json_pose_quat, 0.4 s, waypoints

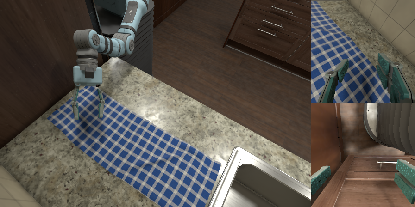R 222 -252 650, 0 0 -100, 0 100 0, 120. L 635 447 1027, 65 45 -61, 72 -62 31, 60. Camera 747 768 1527, -46 -28 -85, -57 82 3
{"right": {"position": [0.222, -0.252, 0.650], "rotation": [0.000, 0.000, -1.000, 0.000], "gripper": 0.120}, "left": {"position": [0.635, 0.447, 1.027], "rotation": [0.047, -0.786, -0.435, -0.436], "gripper": 0.060}}

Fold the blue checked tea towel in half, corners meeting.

{"left": {"position": [0.629, 0.443, 1.032], "rotation": [0.044, -0.781, -0.450, -0.432]}}
